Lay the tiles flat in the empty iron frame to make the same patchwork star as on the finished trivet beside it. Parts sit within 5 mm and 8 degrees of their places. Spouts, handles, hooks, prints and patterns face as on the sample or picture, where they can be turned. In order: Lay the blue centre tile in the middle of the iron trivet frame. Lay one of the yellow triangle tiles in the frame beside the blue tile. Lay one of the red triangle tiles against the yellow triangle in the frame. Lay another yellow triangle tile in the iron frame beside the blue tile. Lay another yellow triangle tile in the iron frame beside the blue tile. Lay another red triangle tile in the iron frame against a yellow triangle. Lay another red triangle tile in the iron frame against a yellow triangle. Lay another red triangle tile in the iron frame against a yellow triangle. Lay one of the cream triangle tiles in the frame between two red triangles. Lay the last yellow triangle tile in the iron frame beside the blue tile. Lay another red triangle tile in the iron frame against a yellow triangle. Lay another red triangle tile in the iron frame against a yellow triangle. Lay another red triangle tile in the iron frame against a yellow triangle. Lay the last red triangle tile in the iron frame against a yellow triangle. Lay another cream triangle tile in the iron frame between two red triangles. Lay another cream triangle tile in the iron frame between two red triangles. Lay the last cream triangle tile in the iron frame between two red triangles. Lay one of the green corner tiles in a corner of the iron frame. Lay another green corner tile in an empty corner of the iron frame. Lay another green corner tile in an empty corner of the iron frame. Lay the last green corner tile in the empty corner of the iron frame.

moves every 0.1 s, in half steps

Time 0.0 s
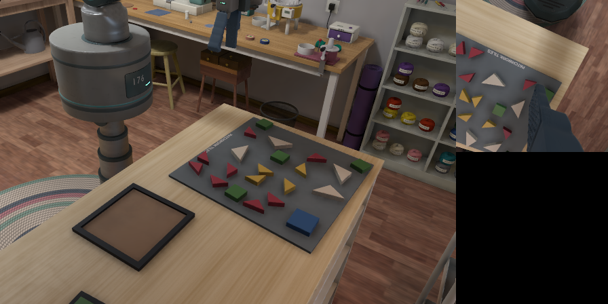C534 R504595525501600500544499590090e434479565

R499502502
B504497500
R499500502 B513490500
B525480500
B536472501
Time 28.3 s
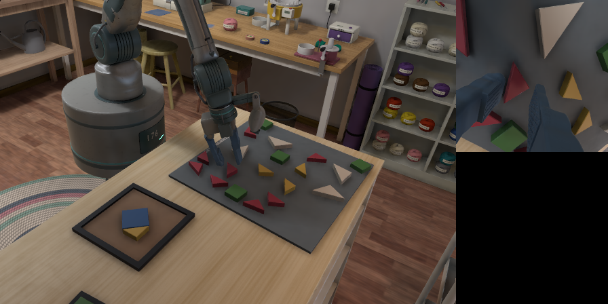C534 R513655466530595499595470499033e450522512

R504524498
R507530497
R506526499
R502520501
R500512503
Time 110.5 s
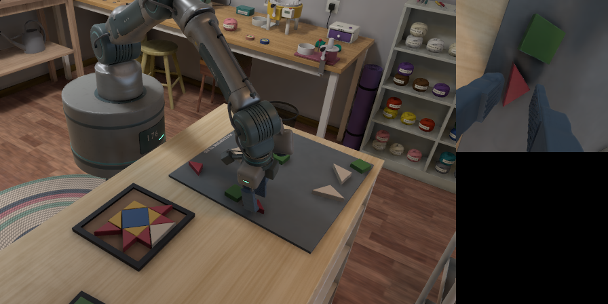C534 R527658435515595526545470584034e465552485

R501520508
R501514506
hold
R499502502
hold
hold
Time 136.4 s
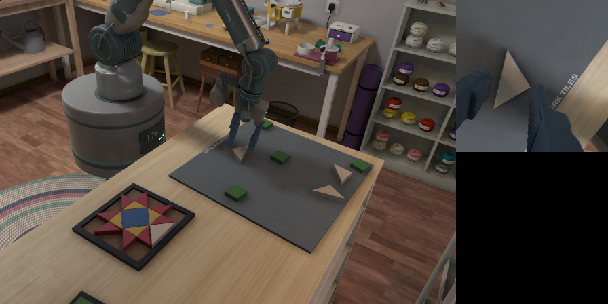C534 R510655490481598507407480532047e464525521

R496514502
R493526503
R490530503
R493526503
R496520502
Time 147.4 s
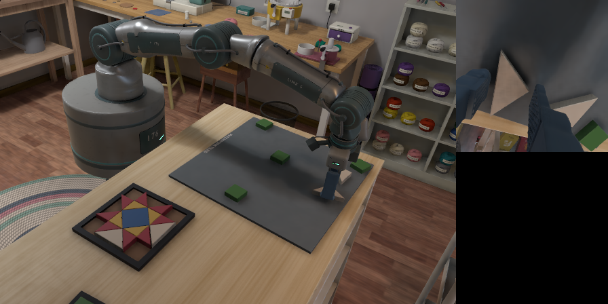C534 R577660455509598520536478591049e494584496

R496512502
R496506502
hold
hold
hold
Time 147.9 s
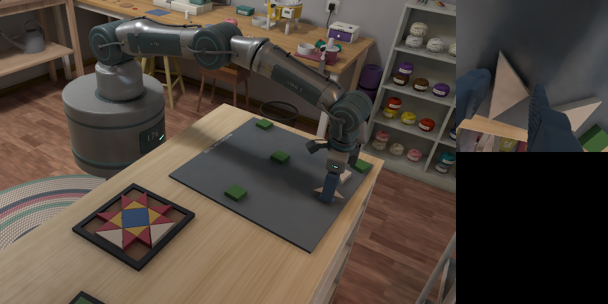C534 R577662455509598520536478591049e494584496

hold
hold
R496500502500500500488
hold
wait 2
R495494504
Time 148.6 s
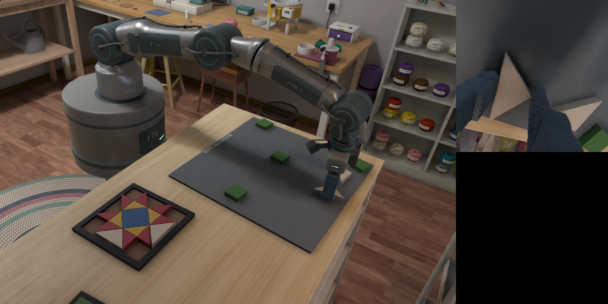C534 R577661455509598520536478591040e494585496

R495484504500500500496
R492474501
R486472499500502500500
R465470494500508500500
R435472488500516500500
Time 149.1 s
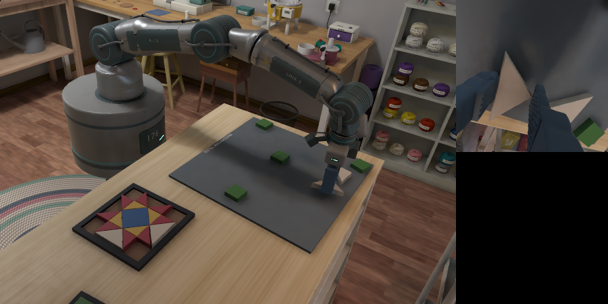C534 R575656454509598520538478590040e492577496

R404476480501526498500
R381484474501538498500
R369492470500546500500
R363498468500548500500
R363502468502548501500
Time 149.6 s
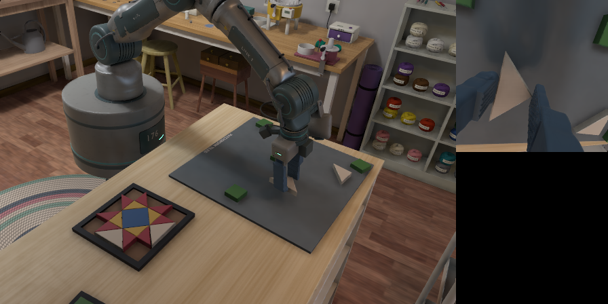C534 R545652446517597516566477571040e472547496

R363502468502550501500
R365502469502550501500
R365500469500550500500
R365500469500548500500
R366500467500548503500
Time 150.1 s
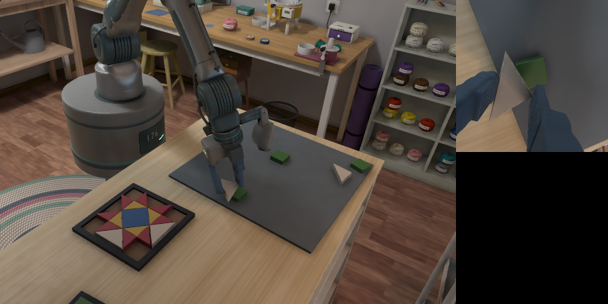C534 R509652437524597508591475534040e451532495

R366502467500550503500
R366502467500550500500
R366502467500548500500
R366504467499548502500
R369508467499550502500
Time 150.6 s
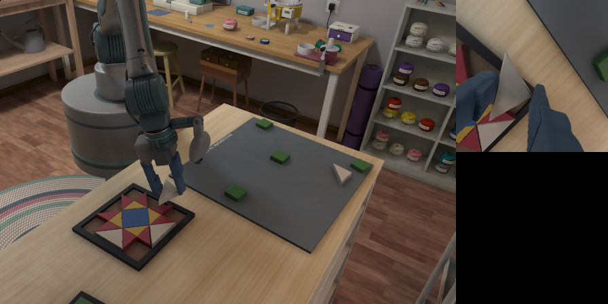C534 R474652427525597497596474491040e433526495

R369512467500550500500
R379512470500548500500
R395512474499544502500
R426510483499534502500
R457506491499520502500
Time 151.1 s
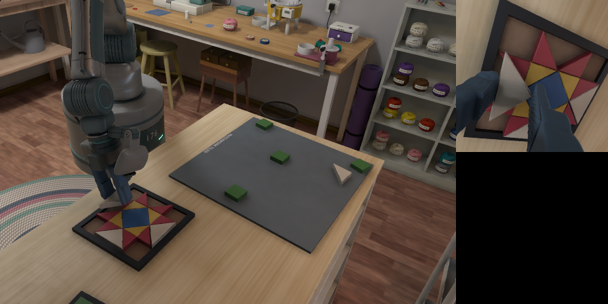C534 R445655420523596488585474454040e421524493

R482502497500510503500
R496500499
hold
hold
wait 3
R502500504
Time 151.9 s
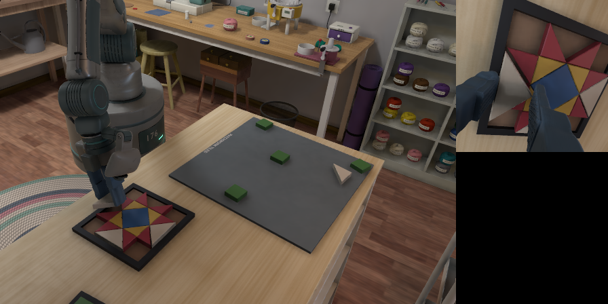C534 R443655419521597487583475450040e420525493

hold
R502500504
hold
hold
R499510502
R498520503500498500500
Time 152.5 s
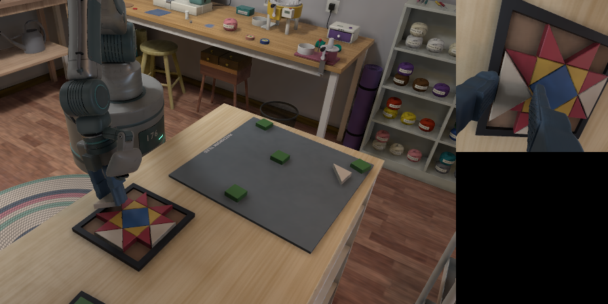C534 R443655419521597487583475450040e420525493

R498524503
R498522503
R500514503
R503508502
R503504502499500502500
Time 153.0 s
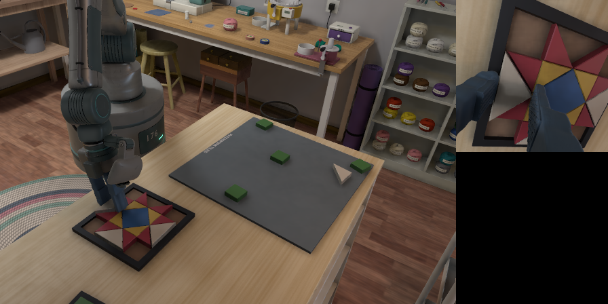C534 R443660419521597487583475450040e421527490

R502506501
R499506502
hold
R498504503
hold
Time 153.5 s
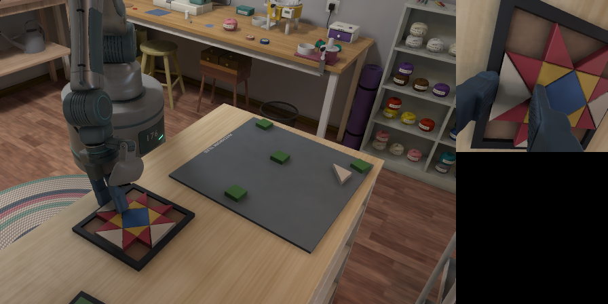C534 R443661419521597487583475450040e421527490

hold
R499500502
R499500502500500500510
R499500502500500500503
hold
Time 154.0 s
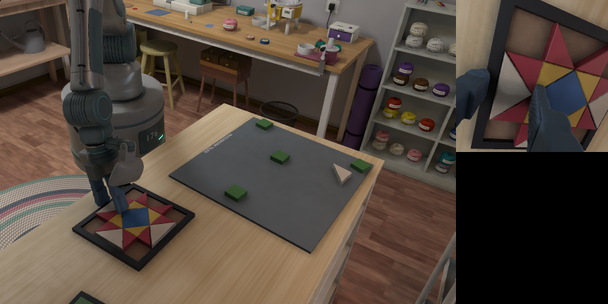C534 R443661419521597487583476450050e421527490

R500490503
R500478503
R506468505
R514466508500500500504
R540470516500496500500
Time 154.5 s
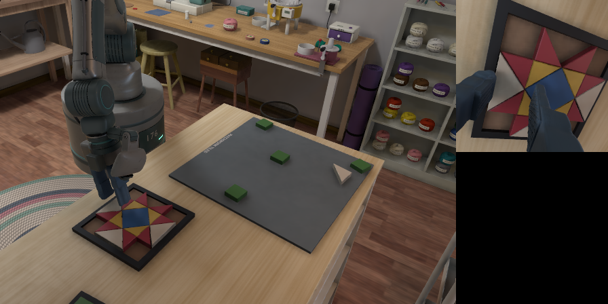C534 R446654420521597487583475451047e421524493

R569474525500494500500
R596482534500490500500
R612488539500488500500
R622494543500486500500
R624498543501486498500
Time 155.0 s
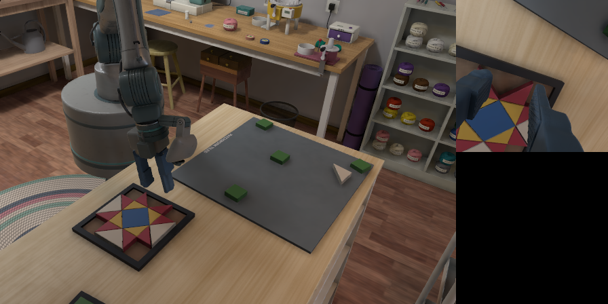C534 R474651429521597489588476459047e432522500

R624502543501486498500
R623502542501486498500
R624500543500486500500
R624500543500484500500
R624500543501484498500
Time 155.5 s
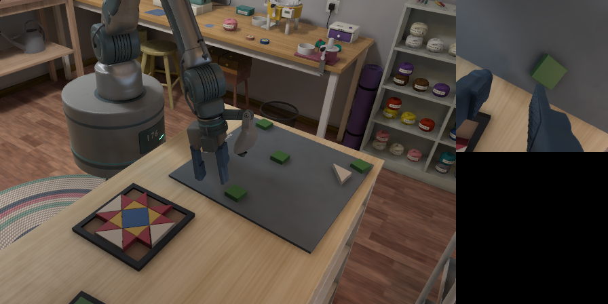C534 R507651440521597493593478471047e448525503

R623500542501486498500
R623500542501486498500
R624500543500486497500
R623500542500486497500
R623502542501486498500
